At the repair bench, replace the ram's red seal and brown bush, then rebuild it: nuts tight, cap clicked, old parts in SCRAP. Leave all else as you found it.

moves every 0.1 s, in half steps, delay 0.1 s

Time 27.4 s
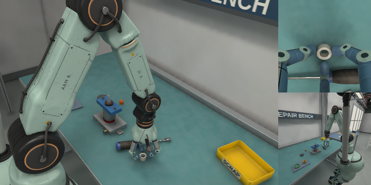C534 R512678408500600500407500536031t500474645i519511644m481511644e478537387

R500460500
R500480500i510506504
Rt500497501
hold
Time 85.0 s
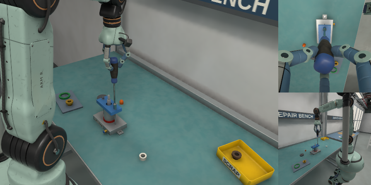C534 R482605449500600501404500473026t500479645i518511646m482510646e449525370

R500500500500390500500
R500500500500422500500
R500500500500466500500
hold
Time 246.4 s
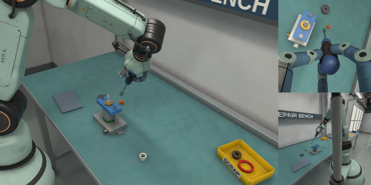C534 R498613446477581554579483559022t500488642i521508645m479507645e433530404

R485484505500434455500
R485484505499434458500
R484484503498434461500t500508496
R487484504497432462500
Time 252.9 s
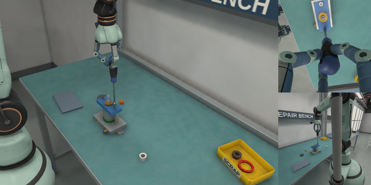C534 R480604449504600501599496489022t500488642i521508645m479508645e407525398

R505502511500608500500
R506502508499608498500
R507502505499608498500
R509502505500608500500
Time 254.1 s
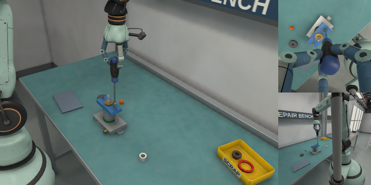C534 R485604451498600498433497426022t500488642i521509645m479508645e416526404

hold
R500500500500500500500
R500502500t500502499i480492490m521492490
Rt500501499i492498497m508499497
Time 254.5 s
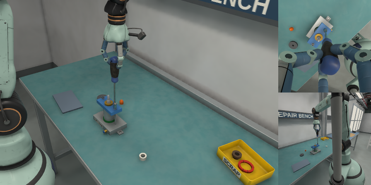C534 R485604451498600497432497426022t500488642i521509645m479508645e416526404

Rt500499500i501501500m499501500
Rt500498500i502503500m498502500
Rt500495500i504503500m496503500
Rt500488502i505506500m495506500
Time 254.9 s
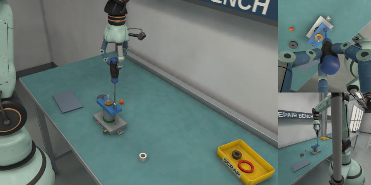C534 R485605451498600497432497426027t500486643i523510646m476509646e416526404

Rt500488503i504505501m496506501
Rt500490503i501503501m499504501
Rt500494502
R497500499m501500500
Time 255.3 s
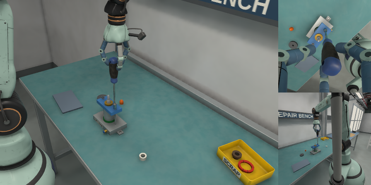C534 R485604451498600497432497426044t500473646i527515646m473515646e416526404

R496500497502500499500m501500500
R491502491505500497500
R486502485507492496500
R488500488505454497500
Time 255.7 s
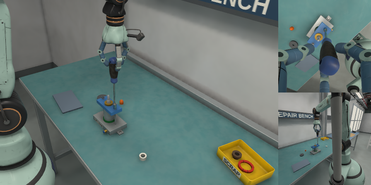C534 R484605450499600500433499426044t500471646i526515647m474515646e414526403

R496500496502412499500
R500500500500392500500
R501500502500390500500
R500500500502388499500
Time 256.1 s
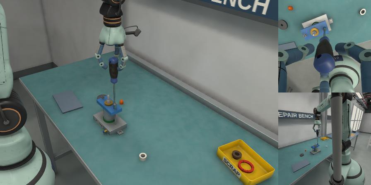C534 R483605449500600501490501400044t500471646i526515647m474515646e411525401

R499500498502386499500
R500500500500388500500
R500500500500390500500
R500500500500388500500
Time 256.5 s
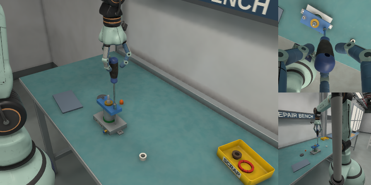C534 R482605449500600501568501426044t500471646i526515647m474515646e411525401

R500500500500386500500
R500500500500388500500
R502500499500388500500
R502500499500388500500
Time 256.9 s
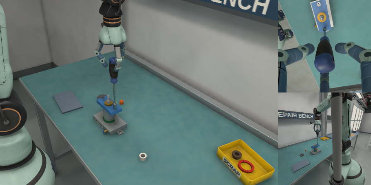C534 R482605449500600501600500501044t500471646i526515647m474515646e411525401

R500502500500388500500
R500500500500388500500
R500500500500388500500
R500500500500390500500
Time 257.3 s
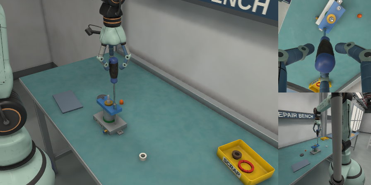C534 R483605448500600501573499568044t500471646i526515647m474515646e411525401

R500500500500390500500
R500500500500386500500
R500500500500388500500
R500500500500388500500
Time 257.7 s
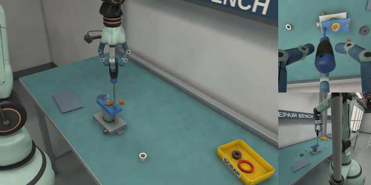C534 R483605448500600501488499599044t500471646i526515647m474515646e411525401

R500500500500388500500
R500500500500388500500
R500500500500398500500
R500500500500434500500
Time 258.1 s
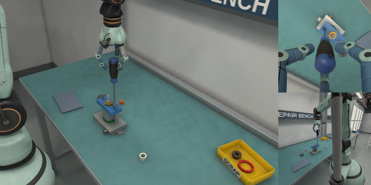C534 R483605448500600501425500566044t500471646i526515647m474515646e411525401

R500500500500476500500
hold
hold
Rt500505500i495498500m505497500
Rt500502500i496499499m503498499
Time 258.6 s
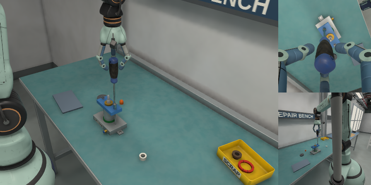C534 R483605448500600501409500541044t500471646i526515647m474515646e411525401

Rt500510497i486493495m513493495
Rt500504500i496498500m504498500
hold
Rt500504499i494496498m506497498
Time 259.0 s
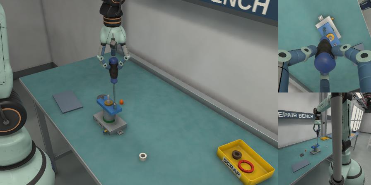C534 R483605448500600501409500541031t500476646i520512646m480511645e411525401

Rt500514493i481489489m518489489
Rt500522488i472483481m528484481
Ri473485482
hold
R500500500500508500500m526484483
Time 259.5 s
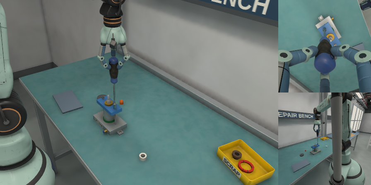C534 R483605448500600501409500541026t500478645i518510645m482511645e411525401

R500500500500542500500
R500498500500580500500
R500498500500600500500
R500498500500602500500
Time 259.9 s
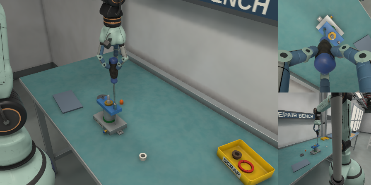C534 R483605448500600501426500567026t500479645i518510645m482511645e411525401

R500498500500604500500
R500500500500604500500
R500500500500604500500
R500498500500604500500
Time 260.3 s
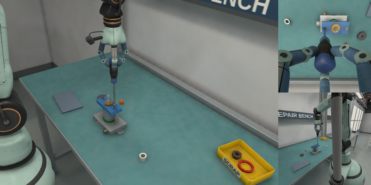C534 R483605449500600501485499599026t500479645i518510645m482511645e411525401

R500498500500604500500
R500498500500602500500
R500498500500602500500
R500498500501604502500
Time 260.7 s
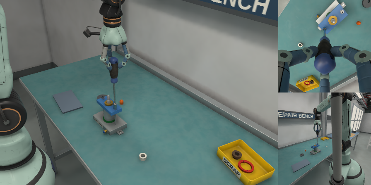C534 R483605449501600501565499576026t500479645i518510645m482511645e411525401

R500500500501602502500
R500500500500604500500
R498498501498604501500
R498498501498602501500i473487483
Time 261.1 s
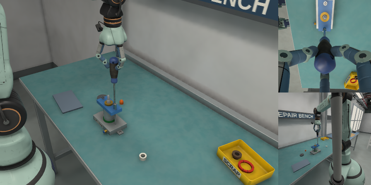C534 R483605449500600501598500518026t500479645i518510645m482511645e411525401

R500498500500604500500
R499498498500604500500
R499498498500604500500
R500500500500604500500
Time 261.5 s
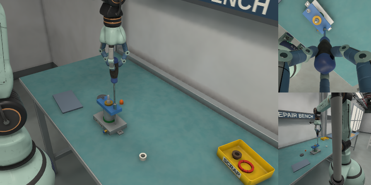C534 R483605449500600501577501436026t500479645i517511645m482511645e411525401

R500500500500604500500m526483482
R500498500498604501500
R500498500498602501500
R500498500500604500500
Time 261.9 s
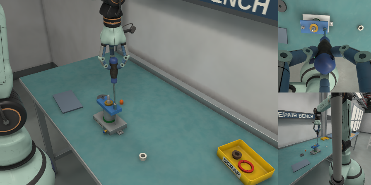C534 R483605448500600501511501401026t500479645i517511645m481511645e411525401

R500498500500604500500
R500498500500596500500
R500500500500560500500
R500500500500522500500
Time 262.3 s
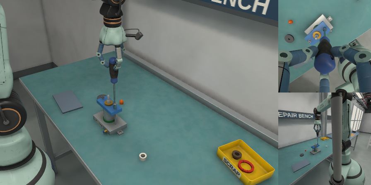C534 R483605449500600501447501415026t500479645i517511645m481510645e411525401

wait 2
Rt500515493i480489488m521487488
Rt500505498i493496497m508495497
Rt500499500i501500500m499500500
Rt500497500i502502500m498502500
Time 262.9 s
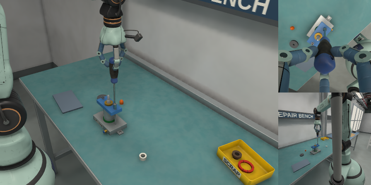C534 R483605449500600501432501426027t500478645i517511645m481511645e411525401

Rt500497500i503502500m497502500
hold
Ri503502500
Rt500498501i504502501m498501501
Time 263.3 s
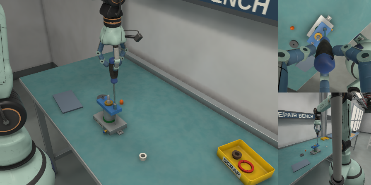C534 R483605449500600501432501426035t500474645i521513645m478513645e411525401

Rt500497501i504502501m497502501
R500498500498500501500t500497501
R498498501497492499500i502501501
R500500500499454498500
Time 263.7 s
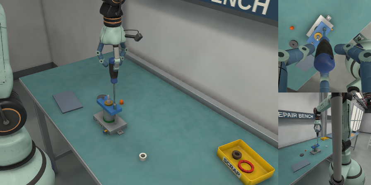C534 R483605449500600501433500426042t500471646i524515646m475514646e411525401

R499500498500412500500t500499500
R499500498501392502500i501500500
R500500500501390502500
R500500500500390500500
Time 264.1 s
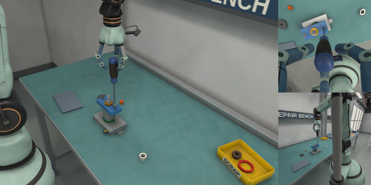C534 R482605448500600501491501400043t500470647i525515647m475514646e411525401

R500500500500388500500
R500500500500386500500
R500500500500386500500
R500500500501388502500
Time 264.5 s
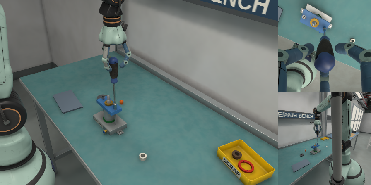C534 R482605448500600500568500426044t500470647i526515647m475514646e411525401

R500500500501388502500
R502500499500388500500
R500500500500388500500
R500500500501388502500
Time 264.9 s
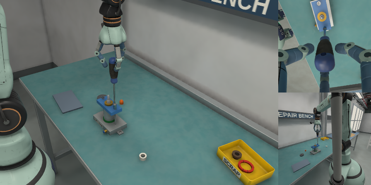C534 R483605448500600500600500491044t500470647i526515647m475514646e411525401

R500500500501388502500
R500500500500390500500
R500500500500388500500
R500500500500388500500
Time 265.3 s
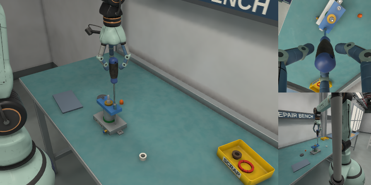C534 R482605448500600500566499575044t500470647i526515647m475514646e411525401

R501500502500388500500
R500500500500388500500
R500500500501388502500
R500500500501388502500
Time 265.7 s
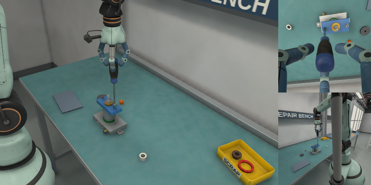C534 R483605448500600501489500599044t500470647i526515647m475514646e411525401

R500500500500388500500
R500500500500388500500
R500500500500394500500
R500500500500434500500
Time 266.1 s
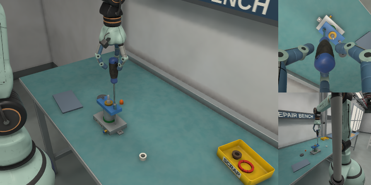C534 R482605448500600500425500566044t500470647i526515647m475514646e411525401

R500500500500476500500
hold
hold
Rt500506500i495497500m504498500
Rt500502499i497498499m503499499
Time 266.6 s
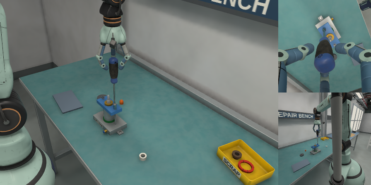C534 R483605448500600500409500542044t500470647i526515647m475514646e411525401

Rt500510497i487492495m513492495
Rt500504500i496498500m503498500
Rt500502501
Rt500504499i494497498m506497498
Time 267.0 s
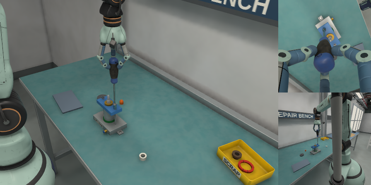C534 R483605448500600500409500542029t500476645i519511645m481511644e411525401

Rt500513494i482489490m519489490
Rt500522488i473484481m528484481
hold
Ri475486483
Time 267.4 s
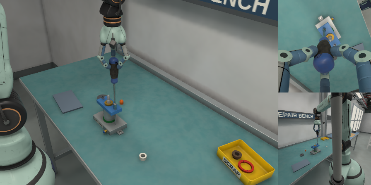C534 R483605448500600500409500542025t500478645i517509644m483511645e411525401

R500500500500508500500m525484483
R500500500500542500500
R500500500500582500500
R500498500499600498500
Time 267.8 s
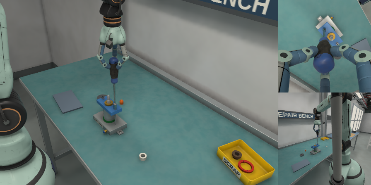C534 R483605449500600500415500553025t500479645i517509644m483511644e411525401

R500498500499604498500
R500500500500604500500
R500500500500604500500
R500498500500604500500
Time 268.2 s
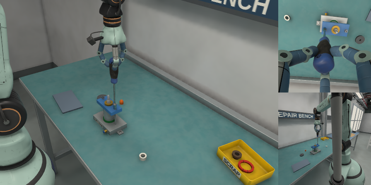C534 R483605449500600500475500597025t500479645i517509644m483511644e411525401

R500498500500604500500
R500498500500604500500i474487483
R500500500500602500500
R500500500500602500500
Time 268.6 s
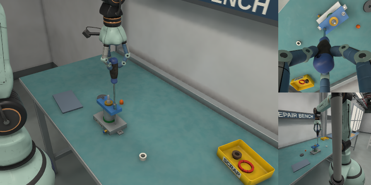C534 R483605449500600500550499586025t500479645i517509644m483511644e411525401

R499498498500604500500m524483482
R499498498500604500500
R500498500500602500500
R500498500500604500500
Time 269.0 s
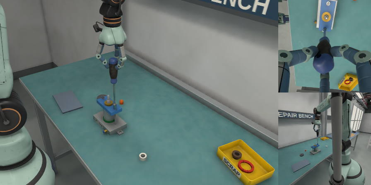C534 R482605448500600501598500518025t500479645i517510644m483510644e411525401

R500500500497604499500
R500498500497604499500
R500498500500602500500
R500498500500602500500
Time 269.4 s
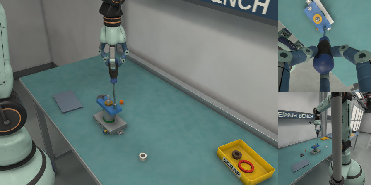C534 R483605449500600500583500444025t500479645i517510644m482510644e412525401

R499498498499604498500i475488484
R500500500499604498500
R500500500500604500500
R500498500500604500500
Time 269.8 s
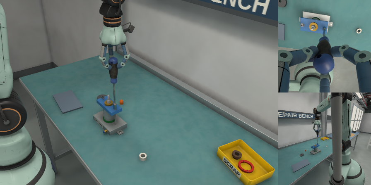C534 R483605449500600500520500402025t500479645i517510644m482510644e411525401

R500498500500604500500
R500498500499604498500
R500498500497596499500
R498500501500560500500
